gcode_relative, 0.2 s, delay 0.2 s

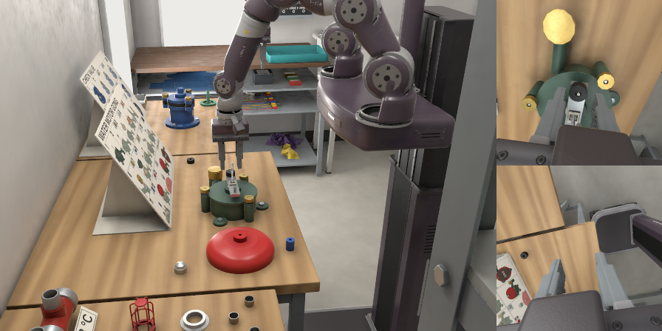R 302 -317 1152, -1 -1 -100, -100 3 1, 40. L 408 29 974, 0 0 -100, -100 -1 0, 34. Base. Camera 487 1242 1545, -9 -90 -43, -99 11 -1

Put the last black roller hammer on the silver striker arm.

T1 G91 G1 X35.4 Y12.9 Z-37.8 A-0.1 B-0.2 C-5.3 S40.3
T2 G91 G1 X-11.9 Y32.2 Z37.4 A0.0 B0.2 C8.1 S34.4
